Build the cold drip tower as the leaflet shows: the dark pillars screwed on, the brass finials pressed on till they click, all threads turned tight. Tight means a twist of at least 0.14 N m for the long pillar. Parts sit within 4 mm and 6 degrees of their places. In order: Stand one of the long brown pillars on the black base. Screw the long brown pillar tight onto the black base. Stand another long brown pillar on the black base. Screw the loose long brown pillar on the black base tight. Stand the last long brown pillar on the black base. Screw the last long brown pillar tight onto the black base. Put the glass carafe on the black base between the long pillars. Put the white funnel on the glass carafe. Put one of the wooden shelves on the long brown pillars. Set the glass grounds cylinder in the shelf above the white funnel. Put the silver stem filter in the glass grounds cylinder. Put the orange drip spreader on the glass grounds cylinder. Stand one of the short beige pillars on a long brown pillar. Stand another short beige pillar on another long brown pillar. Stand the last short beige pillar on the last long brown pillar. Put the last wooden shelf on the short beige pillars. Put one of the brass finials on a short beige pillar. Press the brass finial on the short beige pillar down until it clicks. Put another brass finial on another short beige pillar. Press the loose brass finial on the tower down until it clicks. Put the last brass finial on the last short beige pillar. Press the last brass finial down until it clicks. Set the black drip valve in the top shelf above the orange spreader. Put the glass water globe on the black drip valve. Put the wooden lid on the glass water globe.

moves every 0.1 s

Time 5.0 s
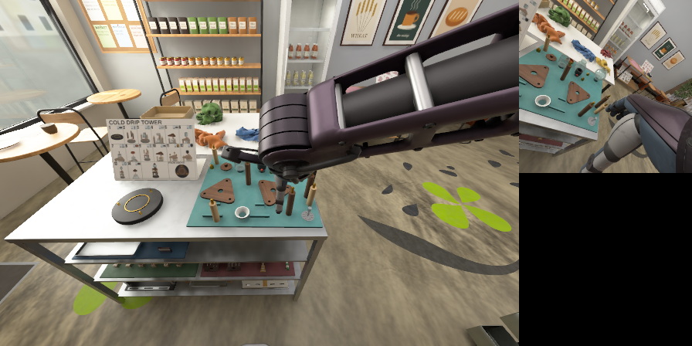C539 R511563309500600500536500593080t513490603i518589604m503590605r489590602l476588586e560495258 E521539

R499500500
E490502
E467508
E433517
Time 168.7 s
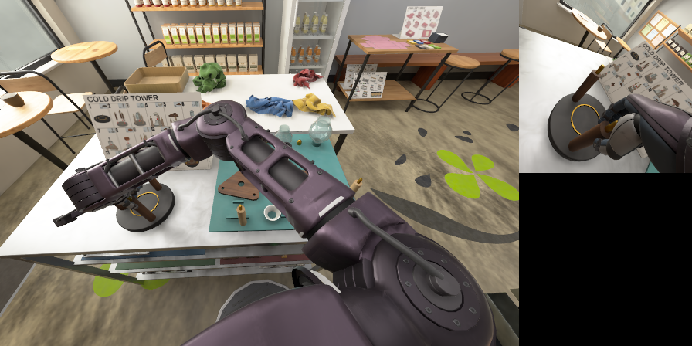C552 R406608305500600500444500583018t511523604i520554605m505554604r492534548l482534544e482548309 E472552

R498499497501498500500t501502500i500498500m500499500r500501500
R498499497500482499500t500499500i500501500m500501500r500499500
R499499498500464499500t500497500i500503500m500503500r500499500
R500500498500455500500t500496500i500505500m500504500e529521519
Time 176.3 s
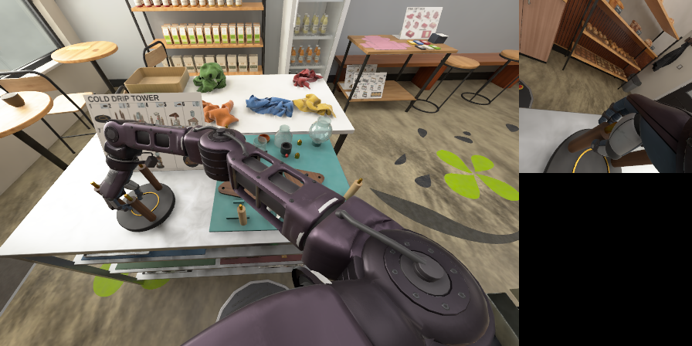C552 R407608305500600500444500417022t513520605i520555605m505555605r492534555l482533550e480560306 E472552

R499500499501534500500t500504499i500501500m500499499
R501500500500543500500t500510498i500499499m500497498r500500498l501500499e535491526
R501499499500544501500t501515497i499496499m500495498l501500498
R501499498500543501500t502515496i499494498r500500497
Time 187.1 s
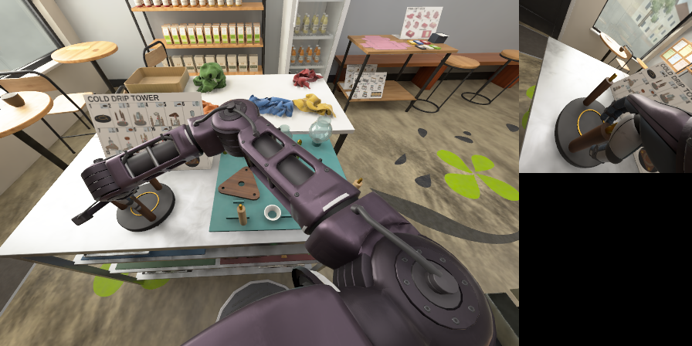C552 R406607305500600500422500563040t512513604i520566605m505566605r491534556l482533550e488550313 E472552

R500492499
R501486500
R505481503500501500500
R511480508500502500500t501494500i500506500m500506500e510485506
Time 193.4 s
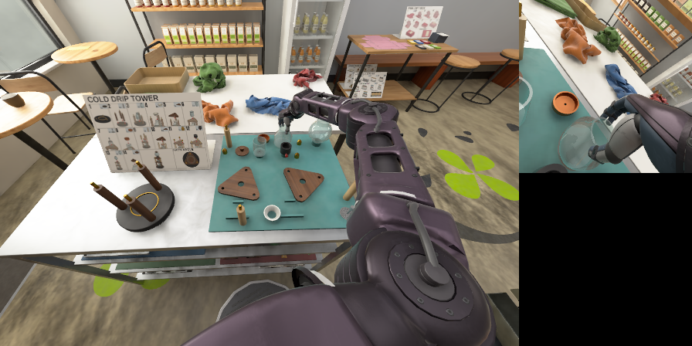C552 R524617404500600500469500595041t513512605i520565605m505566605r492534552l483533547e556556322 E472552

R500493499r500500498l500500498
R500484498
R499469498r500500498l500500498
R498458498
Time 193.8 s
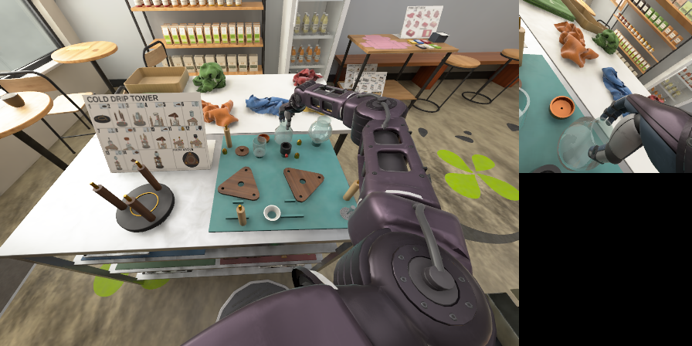C552 R524609403500600500469500595041t513511605i520565605m505566605r492533550l482533545e558553321 E472552

R492457494
R485461489500498500500r500501499l500501499
R474467482500495500500
R464473476500493500500e502483498
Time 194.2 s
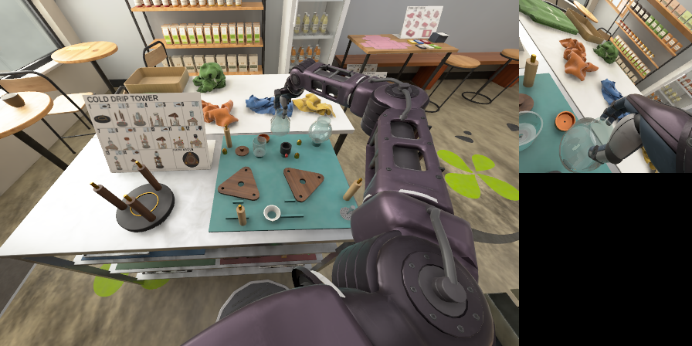C552 R515594398500600500464500593041t512511605i520565605m505566605r492534548l482534543e561545320 E472552

R457480472500492500500
R455484470500491500500r500501499l500501499
R454487469500491500500
R454489469500491500500
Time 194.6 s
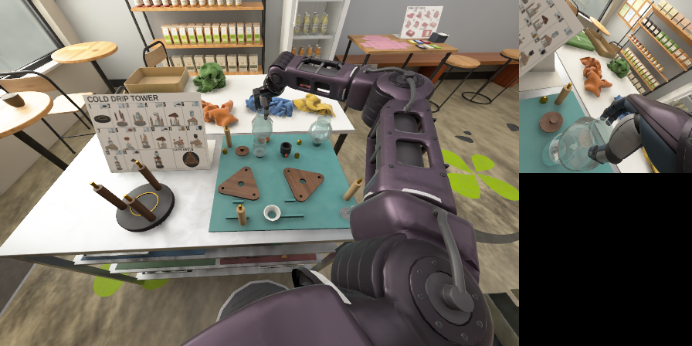C552 R496587386500600501453500588041t512511605i520565605m505566605r492535548l482535543e559540321 E472552

R453490469499491500500
R454490469499491500500r499501499e484491504
R453490469500491500500e480491505
R454490469500491501500e478491505
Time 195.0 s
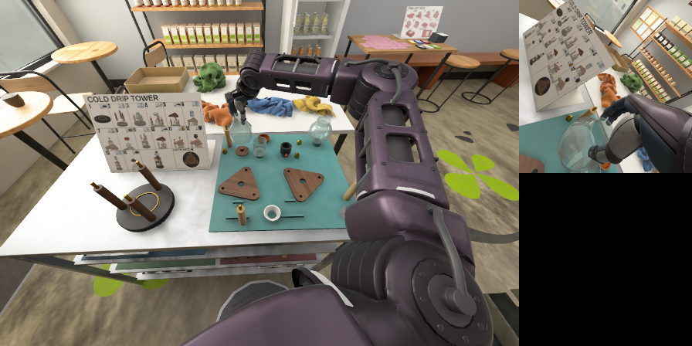C552 R476584373501600500441500581041t512511605i520565605m505566605r491536547l482535542e552537323 E472552

R454490469500491501500e477491504
R454490469500491500500
R454490469500491500500
R454490469500491500500
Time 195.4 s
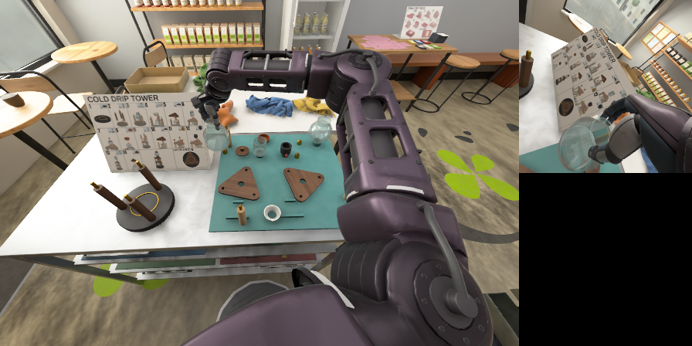C552 R457580360500600500431500572041t512511605i520565605m505566605r491536547l482535542e540534325 E472552

R454490469500491500500e466493501
R454490469500491500500e465492499
R454490469500491500500e464493497
R454490469500491501500e462493495
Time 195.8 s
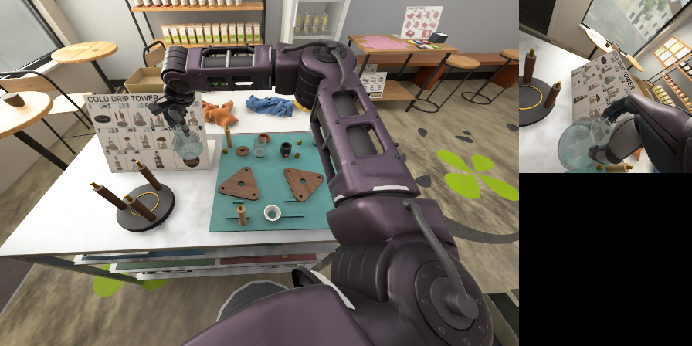C552 R437576347501600500422500562041t512511605i520565605m505566605r491536547l482535542e524531324 E472552

R454490469500491501500
R454489469500491500500
R454490469500492500500
R454491470500492500500
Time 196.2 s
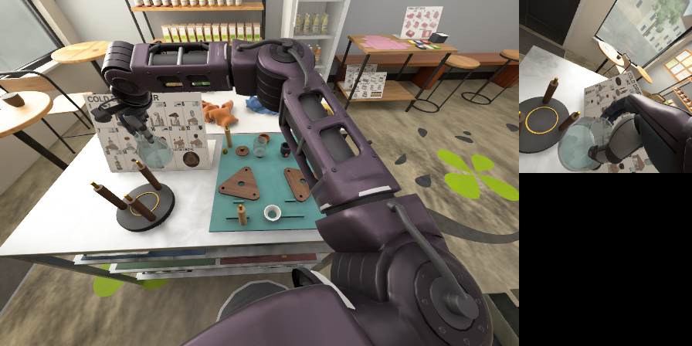C552 R417572334501600500414501552041t512511605i520565605m505566605r491536547l482535542e507529320 E472552

R454493469500491501500e458501483
R455498469500491501500e459502480
R460508473500492501500e463511482
R468520478501494500500e470522486
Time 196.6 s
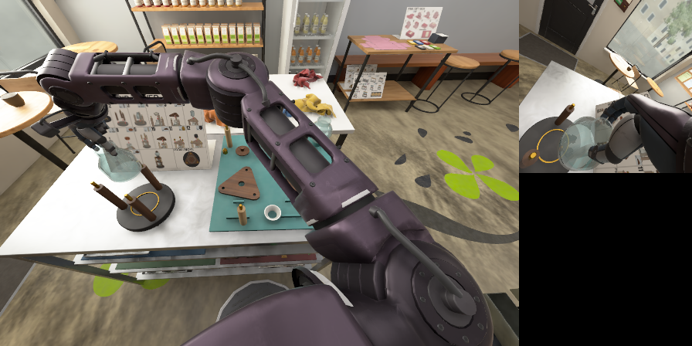C552 R399574322501600499409501541041t512511605i520565605m505566605r491536547l482535542e490531312 E472552

R479533485501496500500
R488540491500497501500
R495535495
R499527498e498522501
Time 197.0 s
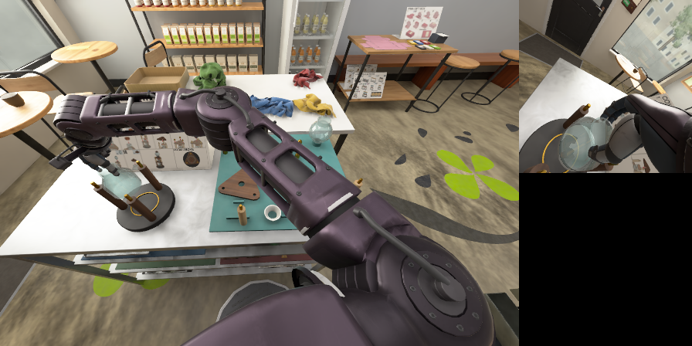C552 R394589319500600500407500537041t512511605i520565605m505566605r491536547l482535542e484542310 E472552

R501517499e501517502
R501509499
R501504499
hold
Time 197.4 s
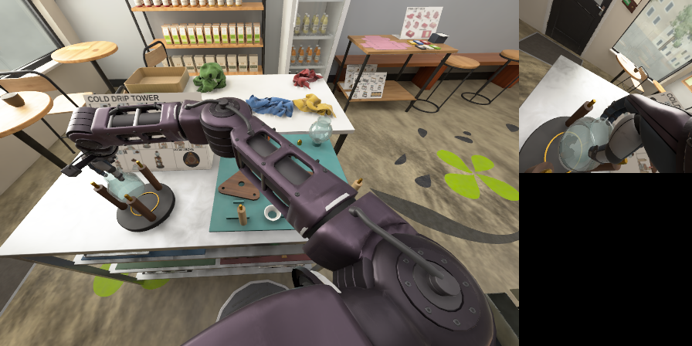C552 R394594319500600500407500537041t512511605i520565605m505566605r491536547l482535542e484547310 E472552

R500499499
hold
hold
hold
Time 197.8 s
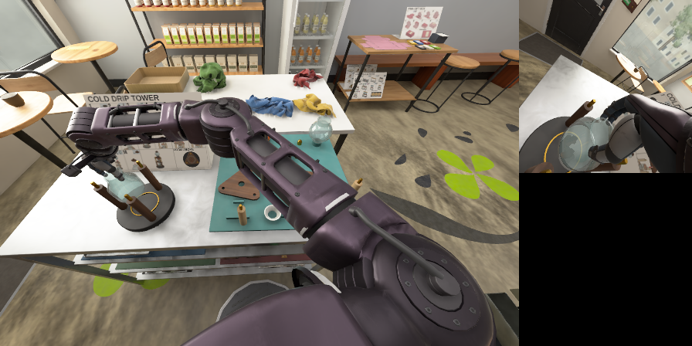C552 R394593319500600500407500537041t512511605i520565605m505566605r491536547l482535542e484547310 E472552

hold
hold
hold
hold
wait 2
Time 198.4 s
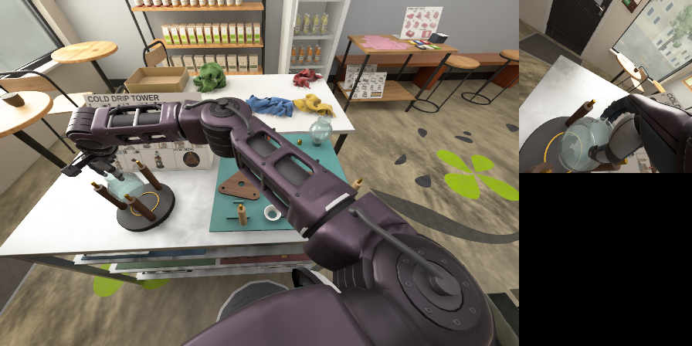C552 R394593319500600500407500537041t512511605i520565605m505566605r491536547l482535542e484547310 E472552

R501499499
hold
R501499499
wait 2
R501506499
R501513499
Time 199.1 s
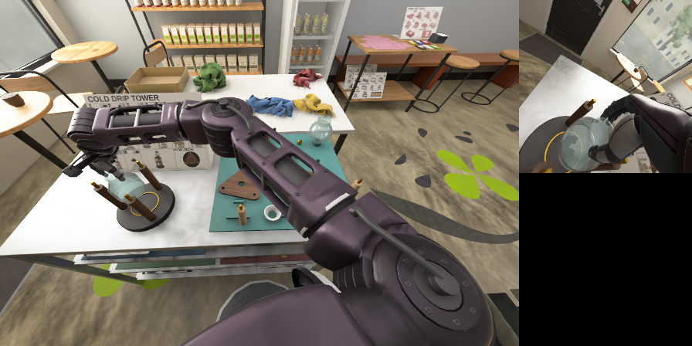C552 R395595319500600500407500537041t512511605i520565605m505566605r491536547l482535542e484548311 E472552

R501519499
R501522499
R501525499e501522499
R500525499500501500500m499491499
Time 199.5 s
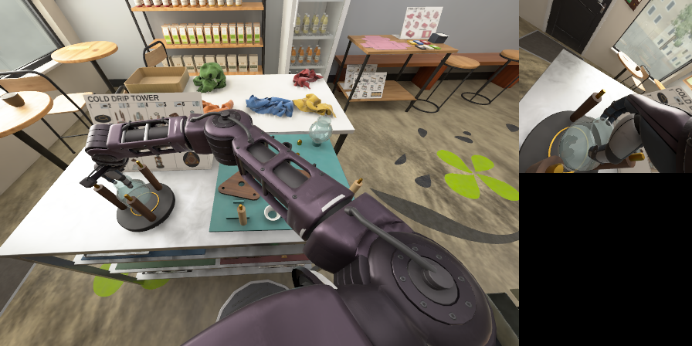C552 R395604319500600500407500537041t512511605i520565605m505566605r491536547l482535542e484555310 E472552

R500523499
R500519499500500500500
R500513499
R501509499
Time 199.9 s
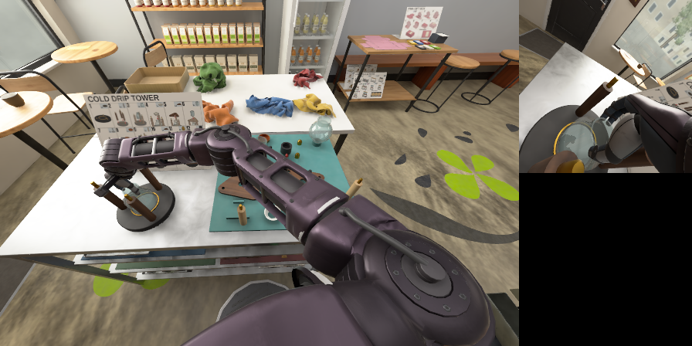C552 R395613319500600499407501538041t512511605i520565605m504566606r491536547l482535542e484560309 E472552

R500504499
hold
hold
Rt501515498i500493499m500494499
R501500500t500505500i500498500m500498500
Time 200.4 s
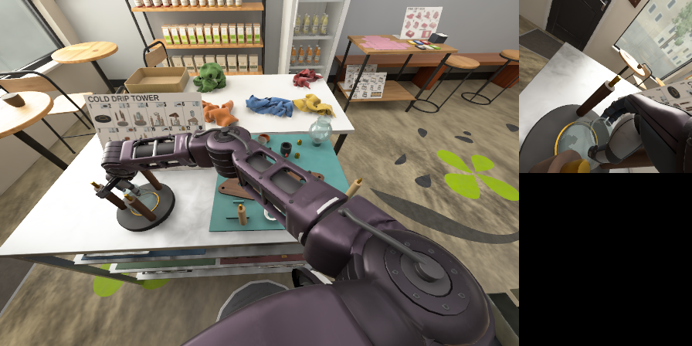C552 R395614319500600499407500538041t513511605i520565605m504565606r491536547l482535542e483561309 E472552

Rt500499500i500501500m500501500
R500500499t500497500i500503500m500503500
Rt500495500i500505500m500505500
R500499499t499489499i499513499m500512499r500499503l500499503
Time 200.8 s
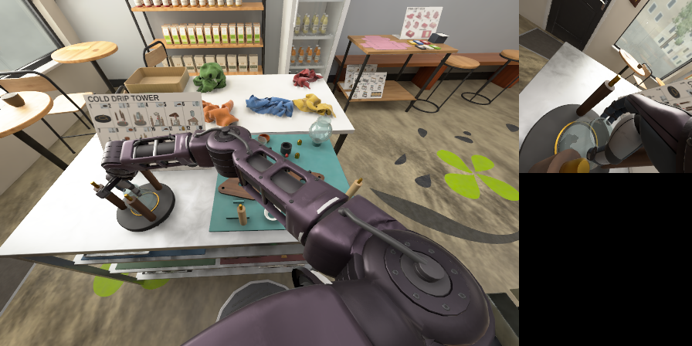C552 R395614319500600499407500538047t513508605i520567606m504568606r491536547l482535542e483561309 E472552

R500494499t499491500i500510500m501510500
R500487499t500496500r500498506l501498505
R502476498m501501500l501499502
R505469498500499500500t500497500i500504500m500504499r500500503
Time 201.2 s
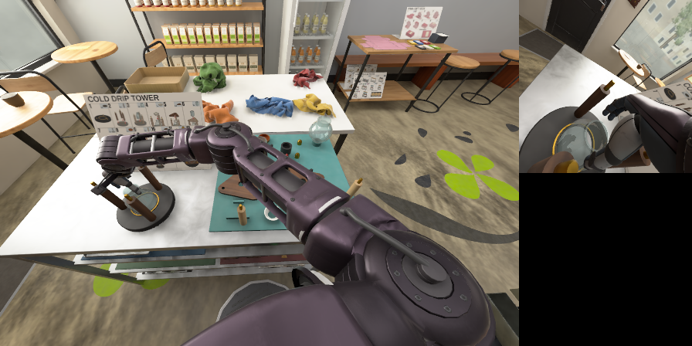C552 R395608319500600499407500538064t513500605i520577605m505578606r491534552l482533547e484558310 E472552

R514474498500497500500r500500503l500500501
R525484497500495500500t500497500r500500502
R539492497500492500500e538494523
R549497496500490500500r500500501l500500501e547496524
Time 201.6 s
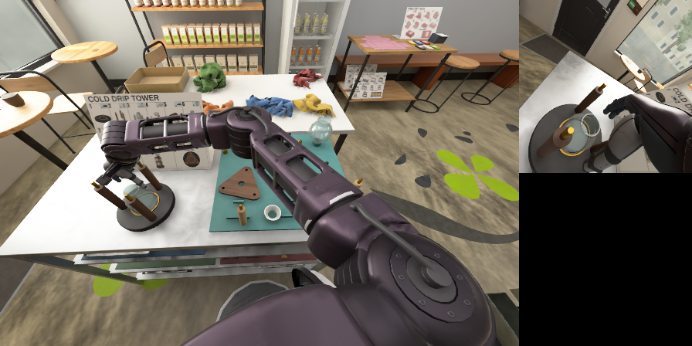C552 R405601318500600500405500531071t512497605i520581605m505581605r491534555l482533548e495554318 E472552

R555500494500489499500l500500501e553498522
R556501494499489499500l501500501e555499518
R555501494499489499500l501500501
R555500494499488499500l501500501
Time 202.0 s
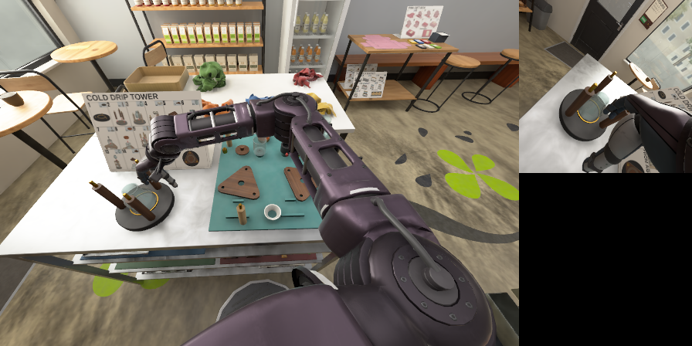C552 R429599316500600500401500516071t513497605i520581605m505582605r491534555l482533549e518552326 E472552

R555500494499488499500l500500501
R554501494500489499500
R554501494500489499500e555496496
R554501494499489499500
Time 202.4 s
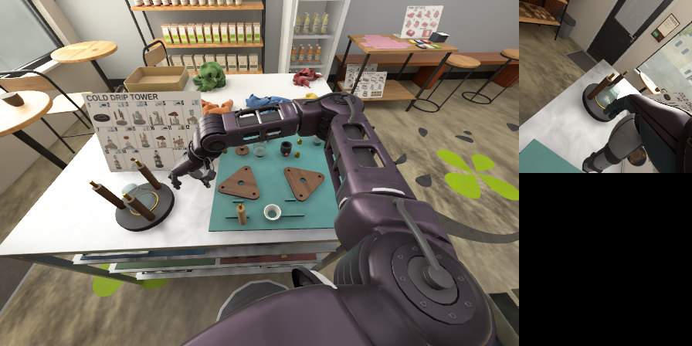C552 R453600315500600501400500499071t513497605i520581605m505582605r491534555l482533550e542552326 E472552

R554501494499489499500
R555501494499488500500
R555500494500488500500
R554501495500489499500
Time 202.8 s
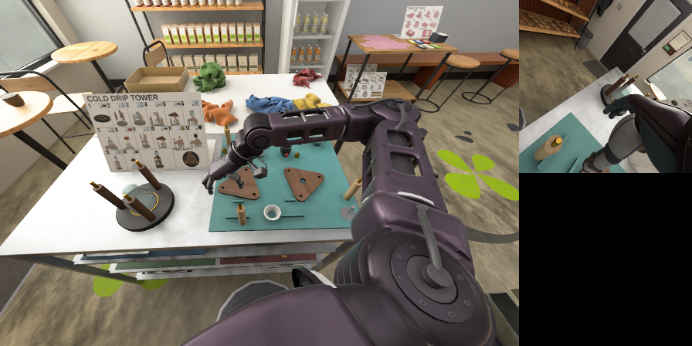C552 R476600313499600500402499482071t513497605i520581605m505582605r491534555l482533550e565552319 E472552

R552504495499489499500
R549508495499490499500
R541519496500491499500
R532531496500493499500
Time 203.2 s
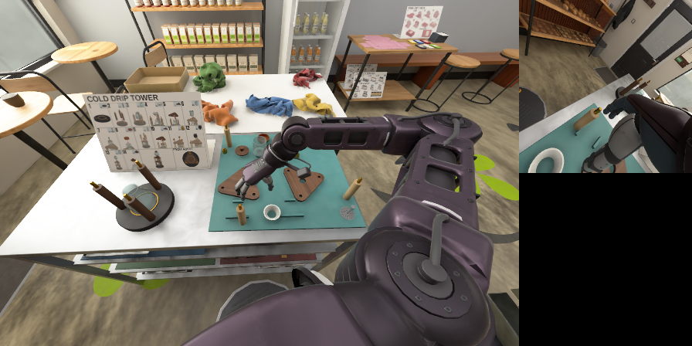C552 R497605311500600500405500468071t513497605i520581605m505582605r491534555l482533550e582553307 E472552

R524540497499495499500e512505488
R518542499500496499500
R513536499
R509527498500498500500
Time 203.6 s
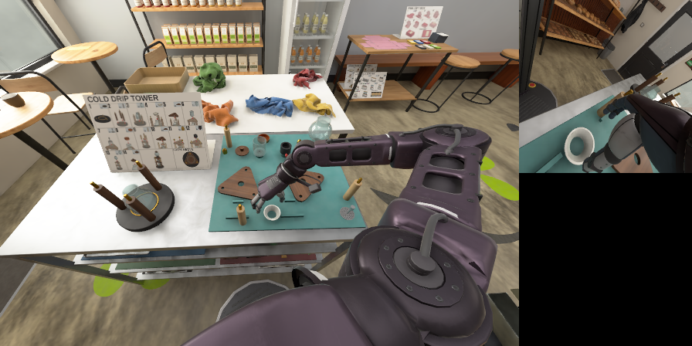C552 R506622311500600500407500462071t513497605i520581605m505582605r491534555l482533550e585556304 E472552

R505517499
R502509499
R501504499
hold
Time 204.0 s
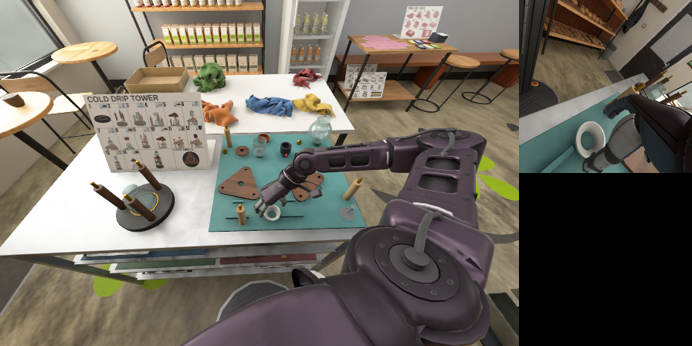C552 R507627310500600500408500461071t513497605i520581605m505582605r491534555l482533550e586558303 E472552

hold
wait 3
R498499500
hold
R498500500
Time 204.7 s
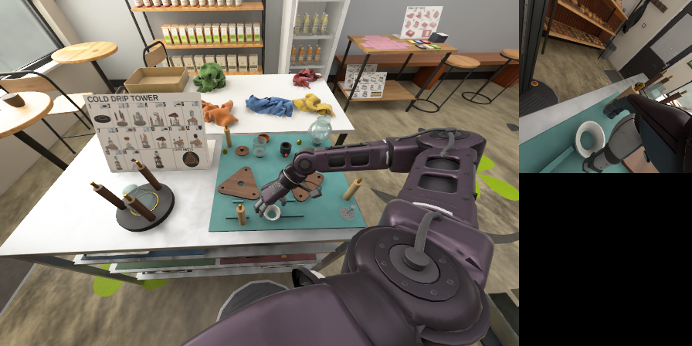C552 R507627311500600500408500461071t513497605i520581605m505582605r491534555l482533550e585558304 E472552

hold
hold
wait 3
R500503499
R500508499
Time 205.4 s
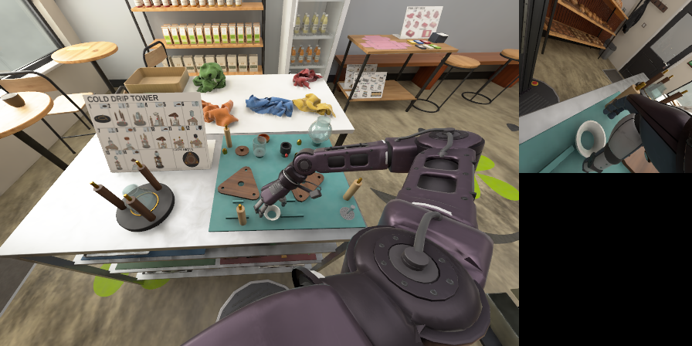C552 R507628311500600500408500461071t513497605i520581605m505582605r491534555l482533550e585558304 E472552

R500512499
R500514499t500505500i500494500m500494500
R500513499t500511500i500488500m500487500
R500509499t500511500
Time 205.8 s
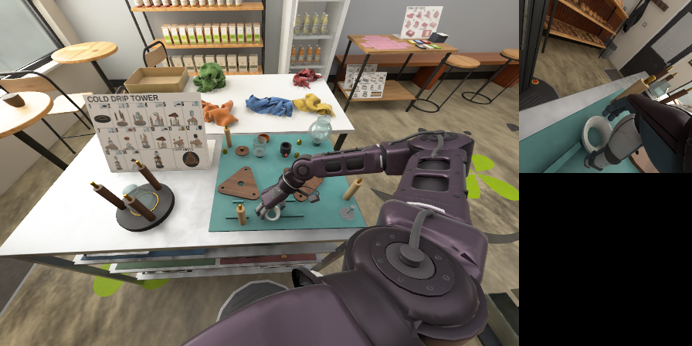C552 R507633311500600500408500461057t513504605i520573606m505573605r491534555l482533550e584560304 E472552

R500505499t500510500i500491500m500495501
Rt500498500
R499500499t500502500i500499500m500498500
Rt500507500i499497500m500496499r500500498l500500499
Rt501510500m500495499l501500498
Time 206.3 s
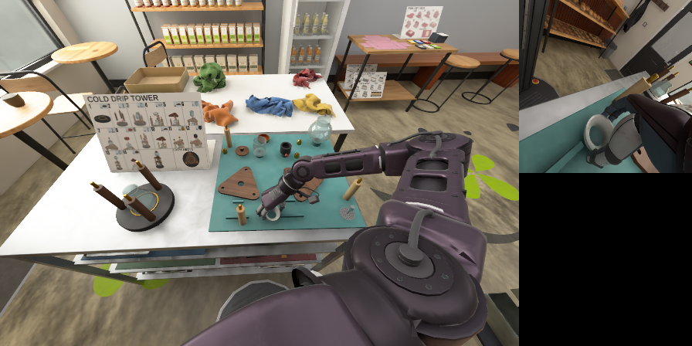C552 R508634310500600500408500461051t512506605i520570606m505570605r491534555l482533549e584560305 E472552

Ri499496499r500500497
Rt501509499m500495499l501501498
Rr500500498l501500498
R499498499i500495500r500500498
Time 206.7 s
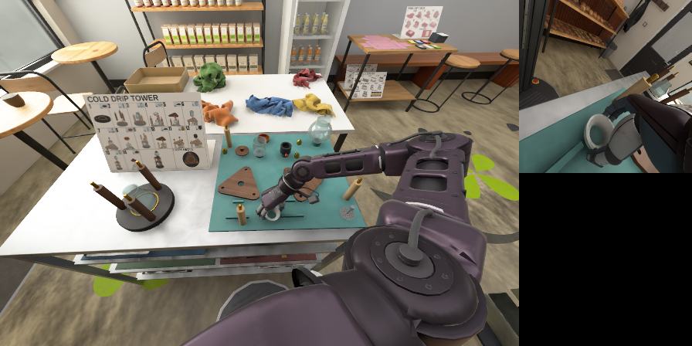C552 R507634310500600500408500461049t513507604i520570605m505569605r491534552l483533547e584560305 E472552

R499493499r500500498l500500498
R498486500
R494474500t500508500r500500498l500500498
R490462500500502500500
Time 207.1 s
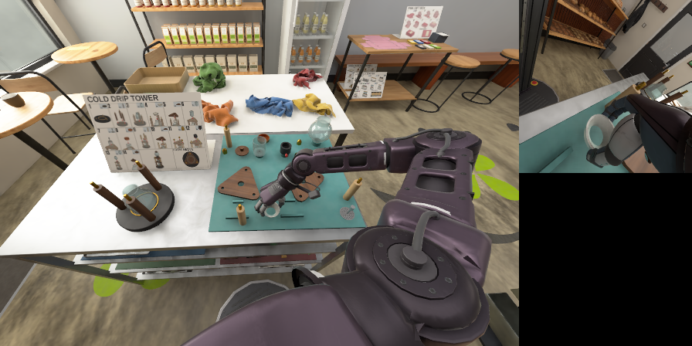C552 R506626311500600500408500461049t513507604i520569605m505569605r492534550l482533545e585559304 E472552

R483455500500504500500
R477453501500505500500r500501498l500501499
R471456502500505499500e486487515
R466461502500506499500
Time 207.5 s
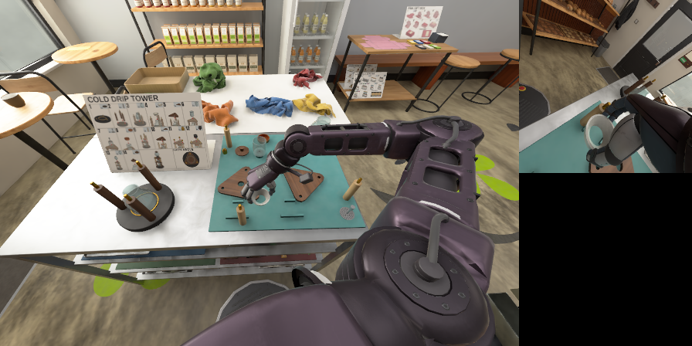C552 R496606311501600501405501469050t513507604i520569605m505569605r492534548l482534544e582554307 E472552

R457470503500508500500
R450480503500510501500
R447488504500511501500
R446493503500511500500
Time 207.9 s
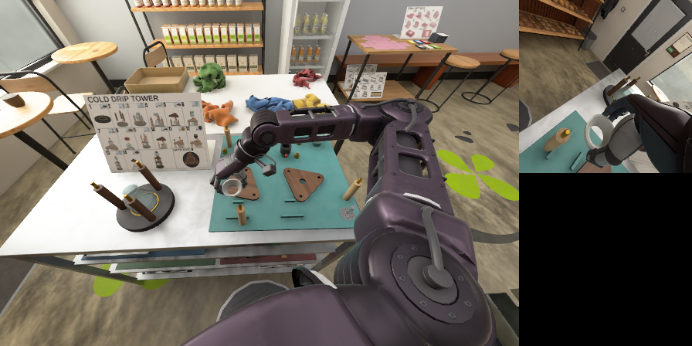C552 R475599313501600500401501483050t513507604i520569605m505569605r492534548l482534543e566552318 E472552

R446496503500511500500
R445496504500511501500e449495517
R445496504501511501500
R446496503501511501500
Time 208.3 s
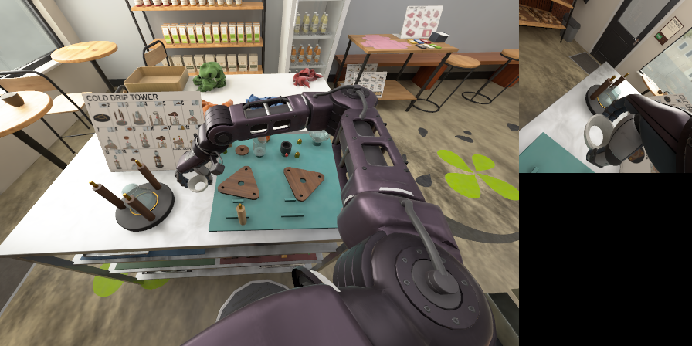C552 R451596315501600500400501499050t513507604i520569605m505569605r492534548l482534543e543549326 E472552

R446496503500511501500
R446497503500511501500
R446497504501510500500
R446497504501510500500
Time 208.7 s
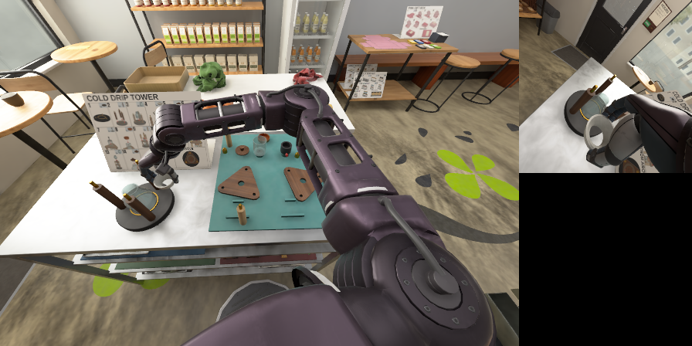C552 R428594316501600499401501514050t513507604i520569605m505569605r492534548l482534543e520548326 E472552

R446496503501511501500
R447497503501511501500
R449499504501510501500e451498481
R453501503501510501500
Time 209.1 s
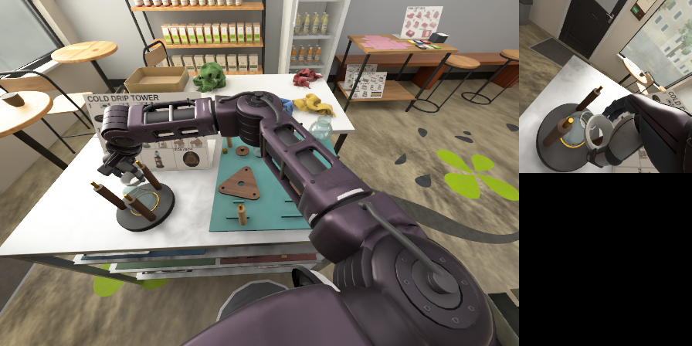C552 R406594318500600499405501530050t513507604i520569605m505569605r492534548l482534543e497549319 E472552

R463502502501508500500
R473503502501506500500
R483502502501504501500
R491502501t499509500i500496500r500501499l500501499
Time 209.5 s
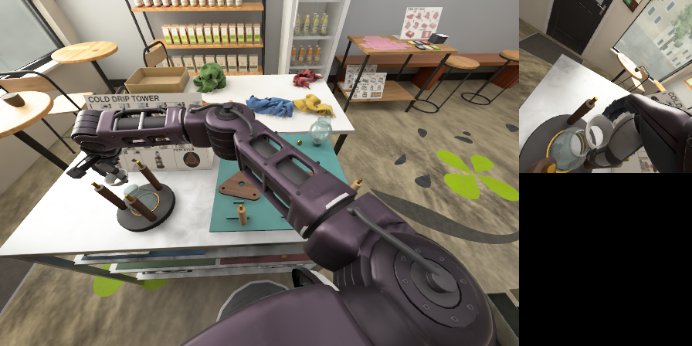C552 R395595319500600499407500537050t513507604i520569605m505569605r492534548l482534543e485550311 E472552

R496501500
R499500500
hold
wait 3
R501500499
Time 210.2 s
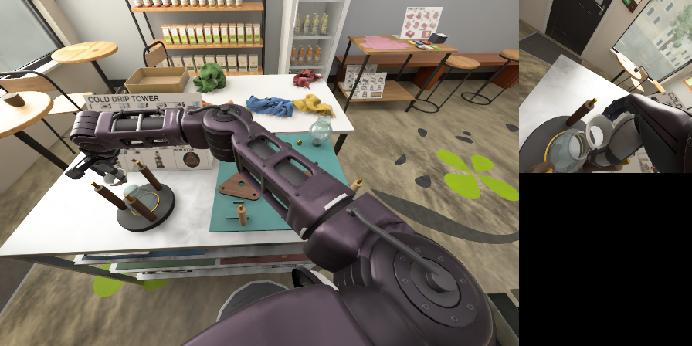C552 R394595319500600500407500537049t512507605i520569605m505569605r492535547l482535543e484550310 E472552

hold
R501499499t501509500i499496500m500496500r500501500
hold
hold
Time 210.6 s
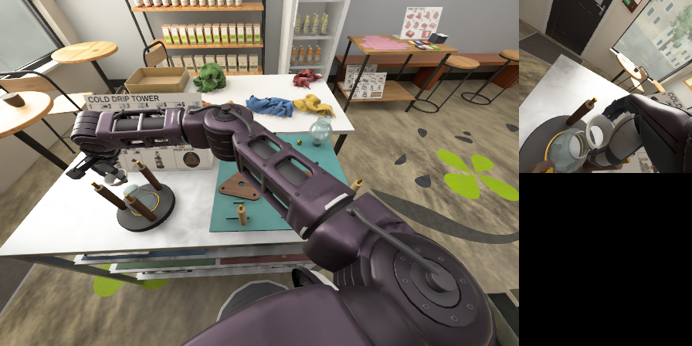C552 R394595319500600500407500537050t512507605i520570605m505570605r492536547l482535543e484550311 E472552

hold
hold
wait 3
R501505499
R501512499
